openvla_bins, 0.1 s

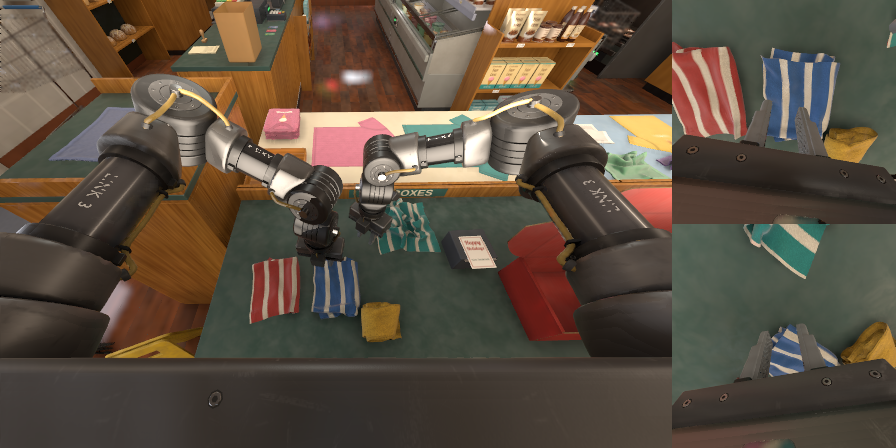R 93 39 690, 0 58 81, 77 52 -38, 32. L -35 103 631, 2 50 87, 99 14 -10, 30. Base. Head 0 54. Camera 1505, 0 -58 -81

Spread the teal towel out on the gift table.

128 128 128 128 128 128 74 128 128 128 128 128 128 71 131 128 116 128 128
